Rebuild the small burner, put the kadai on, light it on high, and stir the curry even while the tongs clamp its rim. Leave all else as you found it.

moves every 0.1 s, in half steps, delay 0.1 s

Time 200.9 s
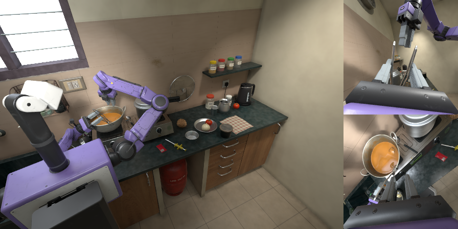C534 R396627481488592538595521478025e479611443 L376645478581460543557537427049e309686376

R414448439481566527500
R410480457486564528500
R410510474488560528500
R421540494491550523500
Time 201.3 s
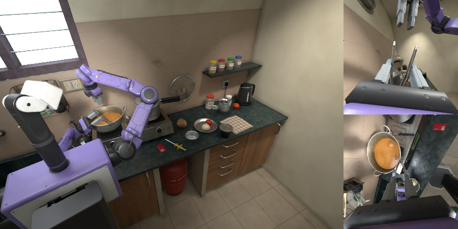C534 R381619471488594533575530441022e466599444 L376645478581460543557537427049e309686376

R436558507493536518500
R459564515497520511500
R477558517
R490550515500502503500
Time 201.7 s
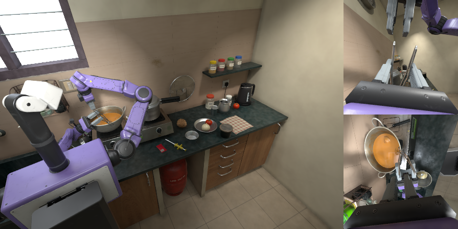C534 R370628472486594532557534425022e458600448 L376645478581460543557537426049e309686376

R494540514
R496530510
R496520507
R499510501
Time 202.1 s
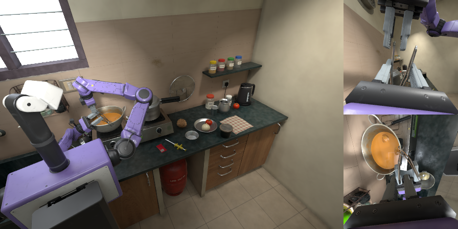C534 R369635475486594532557535425022e458603451 L376645478581461543557537427049e309686376

R500504500500500500478
hold
hold
hold
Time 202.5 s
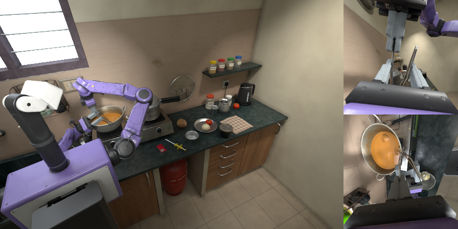C534 R369636475486593532557535425004e458604451 L376645478581461543557538427049e309686375

hold
hold
hold
hold
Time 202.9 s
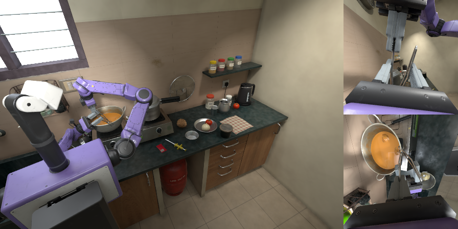C534 R369636475486593532557535425004e458604451 L376645478581461543557538427049e309686375

hold
hold
L500498500500500500540
L500498500500500500540
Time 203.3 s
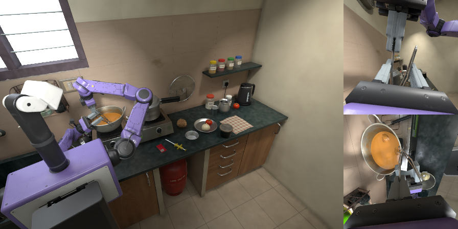C534 R369636475486593532557535425004e458604451 L376645478581461543557538427049e309686375

L500498500500500500535
L500500500
hold
hold
